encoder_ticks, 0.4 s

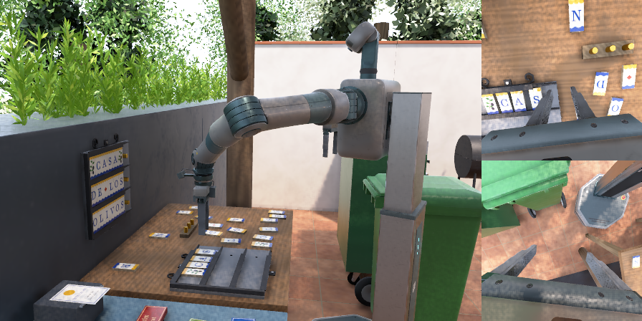R joints 88 88 -92 142 -93 87 -126, 346 -414 1036, 0 0 -100, 0 100 0, 128. L joints 87 78 -117 108 79 -62 -119, 454 516 869, 0 0 -100, 46 -89 0, 46. Torso joints 799. Base. Camera -401 1556 1367, 55 -82 -18, -83 -56 1
3051,3050,999,3660,987,3041,611,128,3033,2931,720,3282,2942,1344,700,46,799,0,0,2048

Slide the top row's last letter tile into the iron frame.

3051,3052,999,3661,986,3040,611,128,3032,2767,736,3221,2971,1336,820,46,800,0,0,2048
